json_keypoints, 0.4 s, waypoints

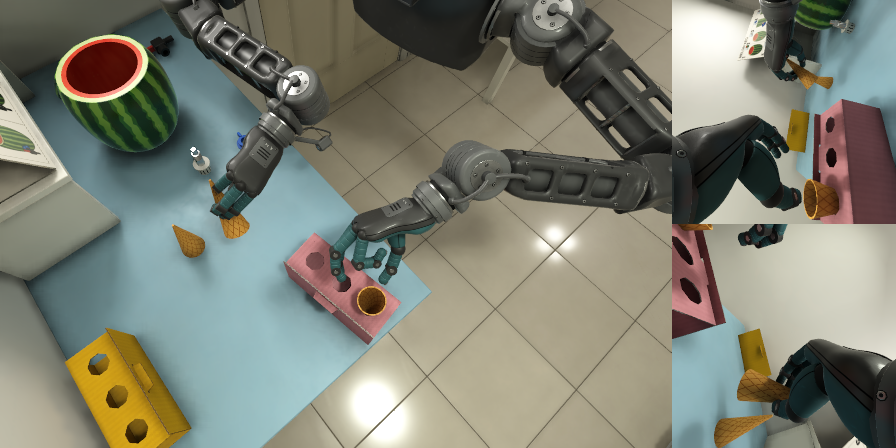R 606 0 156, 63 -39 -67, 76 49 44, 20, tips 15 29 124, 23 66 125, 6 63 125, -10 43 55. L 559 258 168, 66 24 -71, -57 78 -27, 54, tips 15 -12 124, 24 -81 125, 7 -82 125, -10 -40 66. Base. Camera 718 328 745, -31 -25 -92, -63 78 1
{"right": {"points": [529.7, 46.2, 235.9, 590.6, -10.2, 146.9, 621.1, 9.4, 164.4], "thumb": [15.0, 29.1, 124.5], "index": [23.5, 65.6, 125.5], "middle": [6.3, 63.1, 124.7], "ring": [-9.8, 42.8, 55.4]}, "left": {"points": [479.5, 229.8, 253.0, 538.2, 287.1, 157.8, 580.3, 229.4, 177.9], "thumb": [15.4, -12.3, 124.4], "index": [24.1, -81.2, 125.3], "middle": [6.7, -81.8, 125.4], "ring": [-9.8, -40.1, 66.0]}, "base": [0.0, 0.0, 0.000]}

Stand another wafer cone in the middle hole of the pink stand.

{"right": {"points": [522.2, 44.2, 270.5, 599.6, 17.8, 181.8, 617.2, 27.0, 198.2], "thumb": [15.7, 37.9, 122.5], "index": [22.6, 59.1, 123.8], "middle": [6.1, 60.0, 123.9], "ring": [-9.8, 42.8, 55.3]}, "left": {"points": [505.8, 249.7, 294.2, 548.8, 277.3, 179.2, 595.3, 225.7, 209.0], "thumb": [15.3, -11.5, 124.4], "index": [24.1, -81.8, 125.3], "middle": [6.7, -81.6, 125.4]}, "base": [-0.2, 0.0, 0.000]}
